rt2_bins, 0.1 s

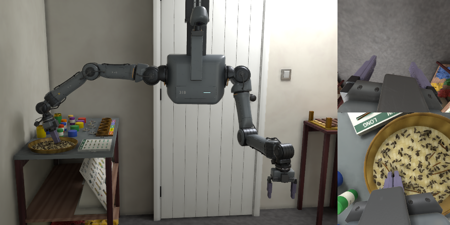R 51 -808 873, 2 34 -94, 100 -5 0, 6. L 503 383 762, 0 0 -100, 0 -100 0, 94. Base. Camera 2040 -65 1439, -98 -4 -19, -4 100 1

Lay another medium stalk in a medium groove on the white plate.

0 128 128 128 128 128 128 255 128 128 128 128 128 128 0 128 128 128
